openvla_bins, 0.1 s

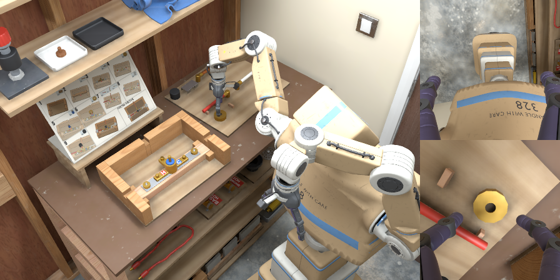R 42 -146 1993, 5 68 74, -11 74 -67, 70, tips 0 -44 146, 0 43 147. L 197 209 1223, 5 68 74, -58 -58 57, 126, tips 0 75 146, 0 -74 147. Base. Camera 1446, -4 -67 -74

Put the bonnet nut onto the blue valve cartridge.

129 131 131 128 128 128 142 128 128 128 128 128 128 128 128 128 128 128 128 255 128 128 128 128 128 128 128 128 128
